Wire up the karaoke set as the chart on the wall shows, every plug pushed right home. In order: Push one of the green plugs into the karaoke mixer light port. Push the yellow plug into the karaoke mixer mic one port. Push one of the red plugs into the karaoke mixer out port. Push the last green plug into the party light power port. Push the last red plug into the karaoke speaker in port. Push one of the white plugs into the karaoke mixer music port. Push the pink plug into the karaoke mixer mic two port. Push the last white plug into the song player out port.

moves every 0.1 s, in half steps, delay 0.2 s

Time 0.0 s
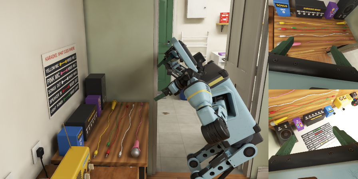C517 R544586672430559460525467409110e578602754 L531606561429559539542491590110e586621482

hold
B500503500
B500509500
B500517501
B500524502
B500528502
B500529501
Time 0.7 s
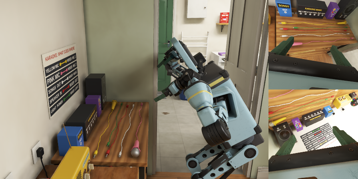C517 R543586667430559459525467409110e577602750 L531605556429559538541491591110e586621478

B500526501
B500520501
B500513501
hold
B502503500
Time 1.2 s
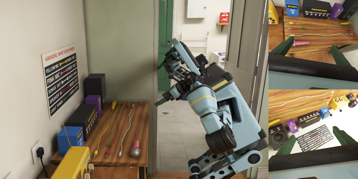C517 R542586652430559459525467409110e576602736 L530606541429559538541491591110e586621464

B506506500
B510512500
B514518500
B517523500
B520527500
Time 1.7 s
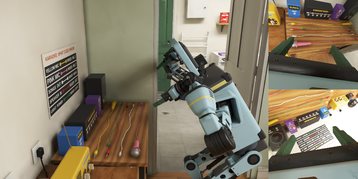C517 R539586649430559459525467409110e573602732 L527605538429559538541491591110e583621460

B522530500
B524532500
B526534500
B528535500
B528536500
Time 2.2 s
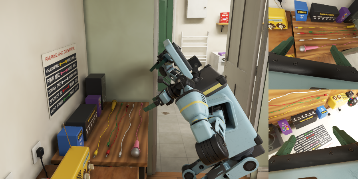C517 R526586633430559459525467409110e561602717 L514606523429559538541491591110e571621445

B528536500
B527535500
B526534500
B525532500
B523529500
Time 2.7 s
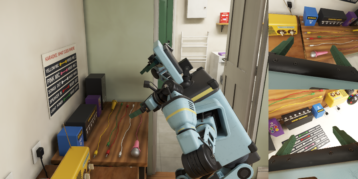C517 R509586615430559459525467409110e544602699 L497606504429559538541491591110e555621427

B520525500
B516521500
B513517500
B509513500
B506508500
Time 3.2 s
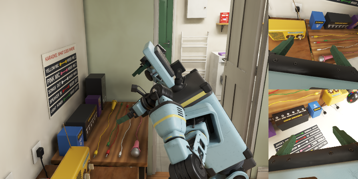C517 R497586601430559459525467409110e531602684 L485606490429559538541491591110e542621412

hold
hold
hold
hold
hold
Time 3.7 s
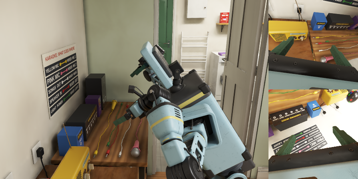C517 R495586599430559459525467409110e528602681 L483605488429559538541491591110e539621409

hold
hold
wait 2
R501502496498498499500
R500504490498496496500
R499506484496492492500e496504499
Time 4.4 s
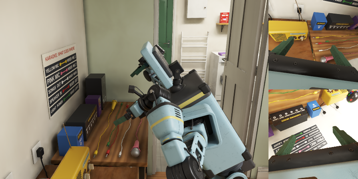C517 R495586598430559459525467409110e528602681 L483606488429559538541491591110e539621409

R498508479493488490500e498504499
R498510473490486487500e495506496
R500512467489484484500e492508497
R503510462486482482500e492508497
R507506458482480481500e492510497
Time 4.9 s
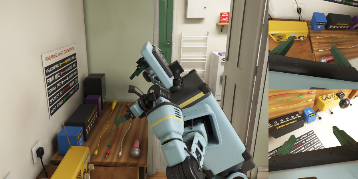C517 R495588593441562449531458414110e527603680 L483605488429559538541491591110e539621409

R512504454477478480500e491514496
R516500452476478479500e492512497
R520492450472478477500e492510497
R524484451468478476500e496512499
R530476453466478475500e497510500
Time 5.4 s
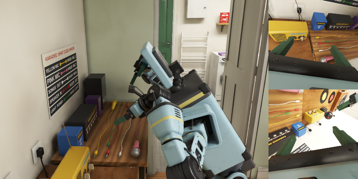C517 R498589580465559427536437431110e525606679 L483606488429559538541491591110e539621409

R532466457463480472500e494512498
R534456458459480472500e494514498
R532450464457482470500e497514500
R527442470455484466500e499512502
R518434479453488462500e497514500
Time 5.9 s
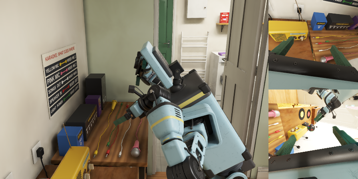C517 R506580568493534406526410466110e523609678 L483605488429559538541491591110e539621409

R510428487452490461500e497516498
R496426495451494458500e496514499
R480426503452498454500e497512500
R464430511452500451500e497514500
R447436520451504448500e499514502
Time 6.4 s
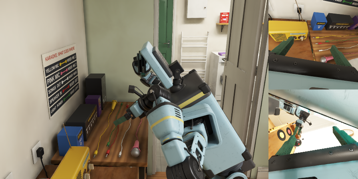C517 R508561563505489401491401511110e522612678 L483606488429559538541491591110e539621409

R432446527454508445500
R418460533456512445500
R405478536459516442500
R396498539463520440500e500510500
R390518543467522438500e497516498
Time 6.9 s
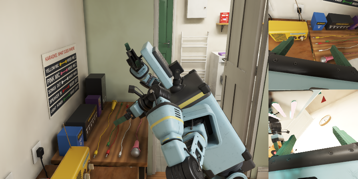C517 R490547570482450416449431552110e521616678 L483606488429559538541491591110e538621409

R388540543471524436500e497514498
R389560544476524435500e498514499
R398580543481526436500
R408598543484528435500
R420610543489528434500e498512499
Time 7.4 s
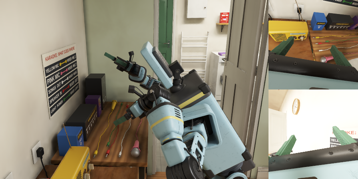C517 R460557582435454440439486578110e521620678 L483606488429559538541491591110e539621409

R436622539494526435500
R451630538498526436500
R468632539501524438500
R485630536504522441500
R499628534508522443500e497514498
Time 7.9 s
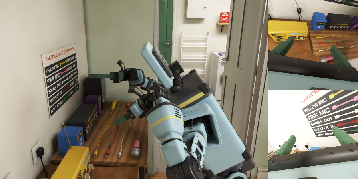C517 R443590594407501463464523591110e521623678 L483606488429559538541491591110e539621409

R512622534509520444500e497514498
R523614532511518448500e498510499
R532604531513516450500e497508498
R537594530513512452500e496508495
R541582528514510458500
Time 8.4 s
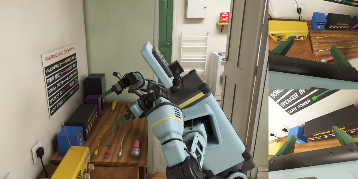C517 R446624604415550483496526596110e521626678 L483606488429559538541491591110e539621409

R542572527513510462500
R544560525514508465500
R542552524514506468500
R539542522510506473500
R534534518510504477500e500508500
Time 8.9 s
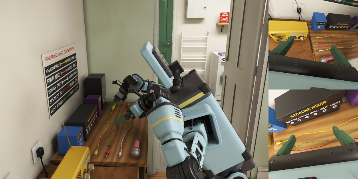C517 R458644611439579498512512599110e521628678 L483606488429559538541491591110e539621409

R529526514508502479500e497510498
R522520511508502483500
R516514509506502489500
R511508506503502492500
R506504502
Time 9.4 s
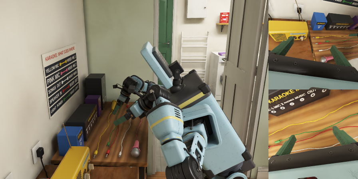C517 R466652615455589506516501599110e521629678 L483606488429559538541491591110e538621409

hold
hold
hold
R497502490500488500460
R496502479500478500460
R494504471500470500460
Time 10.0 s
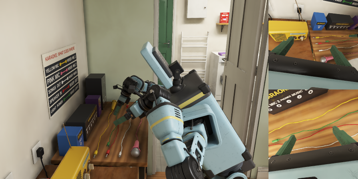C517 R467653616457590507516500599109e521629678 L483606488429559538541491591110e538621409

R495506466501466498460
R495506464500464497460
R492506464500462497470
R492506464501462498500
R493506462500464500500
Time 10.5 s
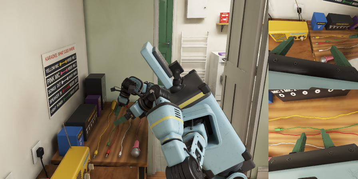C517 R465654607459591494485500599037e519631676 L483606488429559538541491591110e538621409

R495506464500464500500
R494506465501464498500
R494508465501464498500
R494508465501464498500
R494508465501464498500e485500484
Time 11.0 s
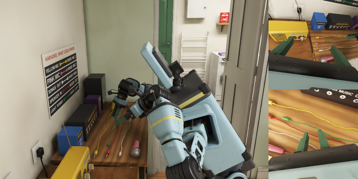C517 R463656597465592481452500588028e516633672 L483606488429559538541491591110e538621409

R494508465501464498500e485498484
R494508465500464500500
R495510464501464498500
R495510464503464500500
R494508465502464501500
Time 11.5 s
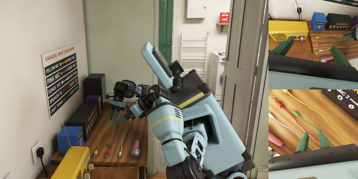C517 R462658587475592471425500566028e511634667 L483606488429559538541491591110e539621409

R494510465502464501500
R494512465501462498500
R495512466501464498500
R495512466503464500500
R497514468502464501500
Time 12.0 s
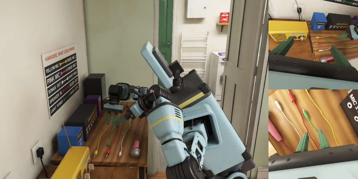C517 R460661578487593465406500535028e506635659 L483606488429559538541491591110e539621409

R496514469502468501500
R496516475502476501500
R498514479502484501500
R500510487500492500500
hold
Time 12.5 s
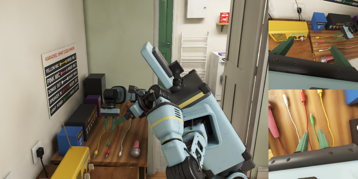C517 R459665569497594465400500507028e501637651 L483606488429559538541491591110e539621409

R500500500500500500500
hold
R498502496
R495516476
R494536458
R494552455e490516467
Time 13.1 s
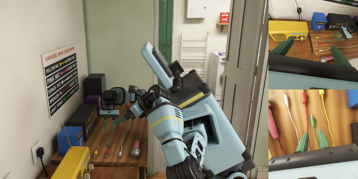C517 R459667567498594465400500505028e500638649 L483606488429559538541491591110e539621409

R496558465500502500500
R498552479
R499544492
R500530497
R498518499
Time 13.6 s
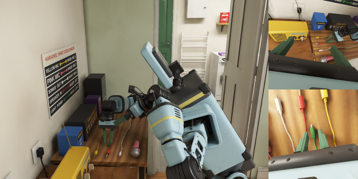C517 R458680558498594465400500506028e498643642 L483606488429559538541491591110e539621409

R498518499503500500471
hold
hold
hold
R493518502500502503500
